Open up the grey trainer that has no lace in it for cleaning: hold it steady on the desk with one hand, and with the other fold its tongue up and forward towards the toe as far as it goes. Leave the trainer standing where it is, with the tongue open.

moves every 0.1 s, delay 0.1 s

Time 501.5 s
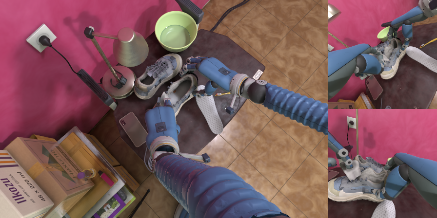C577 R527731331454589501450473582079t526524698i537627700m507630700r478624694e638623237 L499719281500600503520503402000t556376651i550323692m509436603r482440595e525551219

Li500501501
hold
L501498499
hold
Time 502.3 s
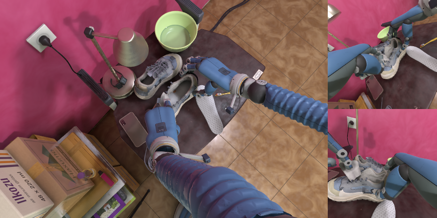C577 R527731331454589501450473582079t526524698i537627700m507630700r478624694e638623237 L498719280499600503520503402000t556376651i550325693m509436603r482440595e525551219

L496501495
L496501494
L496502495
L497502494
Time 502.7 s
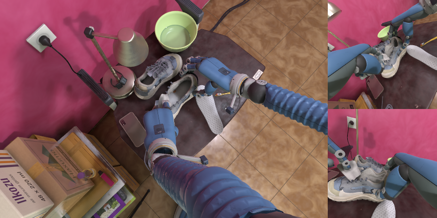C577 R527731331454589501450473582079t526524698i537627700m507630700r478624694e638623237 L497720279499600503520503402000t556376651i551325694m509436603r482440595e524552220

L497503495
L497503495
L497503495
L498503495
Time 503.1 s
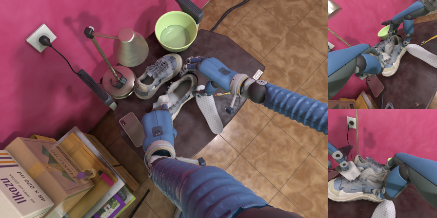C577 R527731331454589501450473582079t526524698i537627700m507630700r478624694e638623237 L495722277499600503520504402000t556376651i551325694m509436603r482440595e523553221

L498503495
L498503496
L497504496
R502498496 L501498499500500500500i498500500
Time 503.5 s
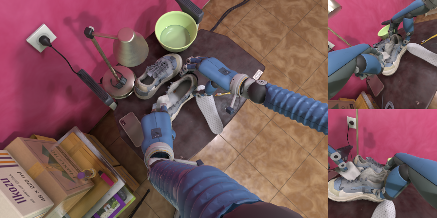C577 R527731331454589501450473582079t526524698i537627700m507630700r478624694e638623237 L495723277499600504519504402000t556376651i552325693m509436603r482440595e522554222

hold
Li497500500
hold
L501498499499499500500
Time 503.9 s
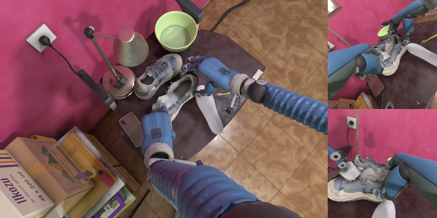C577 R527731331454589501450473582079t526524698i537627700m507630700r478624694e638623237 L495723277499600504519504402000t556376651i550325694m509436603r482440595e521554222

hold
Rt501506500i500496500m500497500 L501496499
Rt500502500i500499500m500499500 L503491499i499499499
R503498497t500499500i500501500m500501500r500501500 L506485499
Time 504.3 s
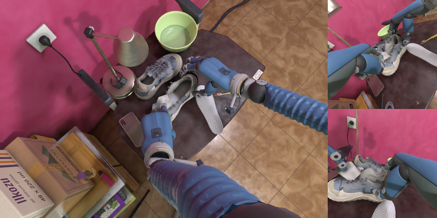C577 R527731331454589501450473582079t526524698i537627700m507630700r478624694e638623237 L495722277499600504519504402000t556376651i549325693m509436603r482440595e521554222

R505494498t500498500i500503500m500503500r500503500 L511478498i500499500
R508490501t500497500i500504500m500504500r500504500 L516474496499500500500i501500500
R513482507t500495500i500505500m500505500r500506500 L520473491
R518476511t500486500i500512500m500512500r500516500 L523473487
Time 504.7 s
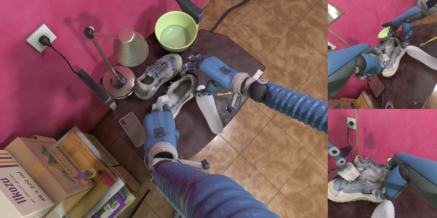C577 R528729332454589501449473582085t526521698i537631700m507633700r478627694e638622237 L498715276499600503520504402000t556376651i549324693m509436603r482440595e524548218

R522469515t500480500i500518500m500518500r500523500 L525476481
R525465516t500478500i500520500m500520500r500523500 L526479477
R528462516m500511500r500515500 L526482474
R530461515 L526484473
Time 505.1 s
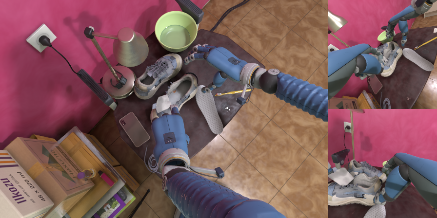C577 R534719338454589501450473582129t526498698i537652700m507654700r478652694e638614237 L506708270499600503520504402000t556376651i550324693m509436603r482440595e532541210

R531462513 L526484473e510486483
R531463513 L525485474e498484484
R526469510 L522487478e490485488
R520476507 L517490483e490489492
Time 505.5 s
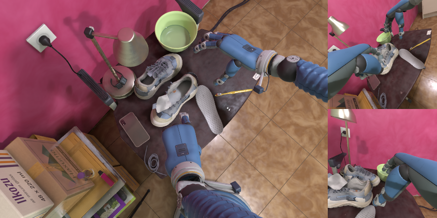C577 R544707344454589501450473582134t526495698i537655700m506655700r478656694e641604237 L515702261498600504520504402000t556376651i550324693m509436603r482440595e539535203

R512486502 L511494489
hold
R503498498
hold
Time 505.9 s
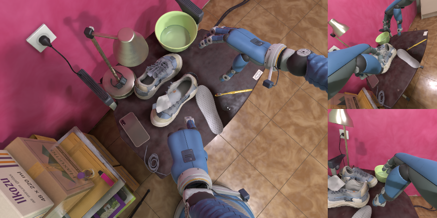C577 R548702345454589501450473582134t526495698i537655700m506655700r478656694e643599237 L518701258499600503520503402000t556376651i550324693m509436603r482440595e539532199

hold
hold
hold
R503497497
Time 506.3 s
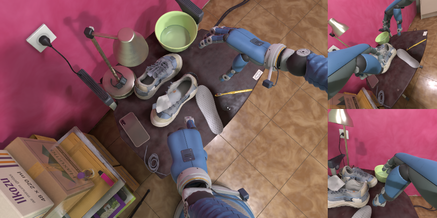C577 R548702345454589501450473582134t526495698i537655700m506655700r478656694e643599237 L518701258499600503520503402000t556376651i550324693m509436603r482440595e537531199

R503496496 L501498498
hold
R503497497
hold
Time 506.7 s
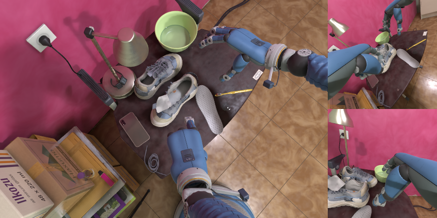C577 R548702345454589501450473582134t526495698i537655700m506655700r478656694e643598237 L518701258499600503520503402000t556376651i550324693m509436603r482440595e537531199

hold
hold
hold
hold
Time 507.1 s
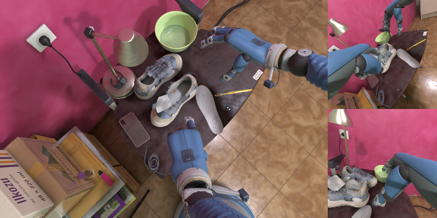C577 R548702345454589501450473582134t526495698i537655700m506655700r478656694e644598237 L518701258499600503520503402000t556376651i550324693m509436603r482440595e537531199

hold
hold
hold
hold
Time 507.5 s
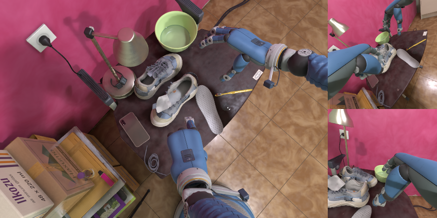C577 R548702345454589501450473582134t526495698i537655700m506655700r478656694e643598237 L518701258499600503520503402000t556376651i550324693m509436603r482440595e537531199

hold
hold
hold
hold
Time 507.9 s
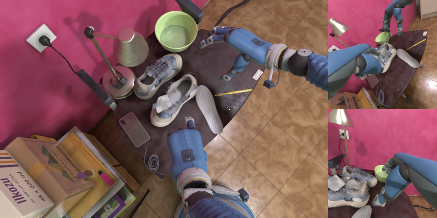C577 R548702345454589501450473582134t526495698i537655700m506655700r478656694e643598237 L518701258499600503520503402000t556376651i550324693m509436603r482440595e537531199

hold
hold
hold
hold
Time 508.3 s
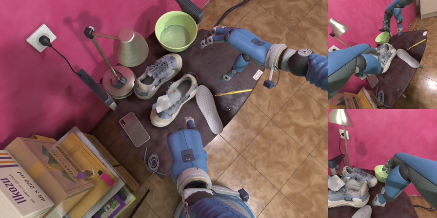C577 R548702345454589501450473582134t526495698i537655700m506655700r478656694e643598237 L518701258499600503520503402000t556376651i550324693m509436603r482440595e537531199

done
